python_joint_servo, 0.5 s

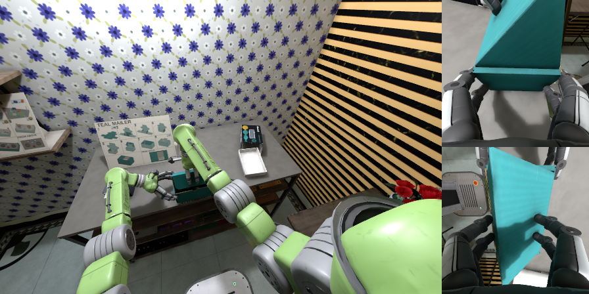R joints -21 19 59 29 56 -139 74, 569 -2 945, -4 3 -100, 100 1 -4, 69, tips 18 -45 147, 18 39 146, -18 40 147, -18 -46 147. L joints 12 17 39 30 93 -122 31, 579 106 868, -2 -79 -61, -100 2 0, 126, tips 18 76 145, 18 -68 147, -18 -58 149, -18 63 148. Torso joints 715. Base. Camera 113 -21 1565, 69 -20 -70, -28 -96 0
right.servo_j([-0.358, 0.339, 1.028, 0.499, 0.977, -2.425, 1.289])
right.gripper.move(0.069)
right.move_thumb(0.018, -0.045, 0.147)
right.move_index(0.018, 0.039, 0.146)
right.move_middle(-0.018, 0.040, 0.147)
right.move_ring(-0.018, -0.046, 0.147)
left.servo_j([0.208, 0.297, 0.687, 0.530, 1.623, -2.123, 0.542])
left.gripper.move(0.126)
left.move_thumb(0.018, 0.076, 0.145)
left.move_index(0.018, -0.068, 0.147)
left.move_middle(-0.018, -0.058, 0.149)
left.move_ring(-0.018, 0.063, 0.148)
torso.move(0.715)
base.move(0.000, 0.000, 0.000)

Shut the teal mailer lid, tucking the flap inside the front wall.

right.servo_j([-0.359, 0.333, 1.023, 0.507, 0.970, -2.416, 1.282])
right.gripper.move(0.049)
right.move_thumb(0.018, -0.041, 0.146)
right.move_index(0.018, 0.034, 0.146)
right.move_middle(-0.018, 0.034, 0.146)
right.move_ring(-0.018, -0.038, 0.146)
left.servo_j([0.207, 0.302, 0.684, 0.526, 1.619, -2.125, 0.544])
left.gripper.move(0.113)
left.move_thumb(0.018, 0.062, 0.150)
left.move_index(0.018, -0.043, 0.151)
left.move_middle(-0.019, -0.040, 0.151)
left.move_ring(-0.018, 0.045, 0.150)
